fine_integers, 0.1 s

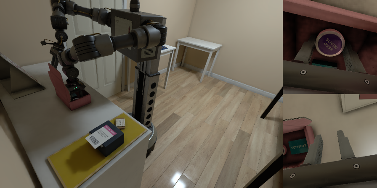R 552 -196 975, 42 8 -90, 18 -98 0, 30. L 494 35 818, 0 0 -100, 98 17 0, 53. Base. Camera 639 868 1407, -53 -64 -55, -80 59 9
55240,-19602,97480,-30122,-2720,-6731,2963,49379,3461,81762,-20169,-24048,47,5265,0,0,0

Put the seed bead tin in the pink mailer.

55229,-19583,97500,-30120,-2720,-6733,2963,49392,3452,81597,-20169,-24067,32,6565,1,0,-2
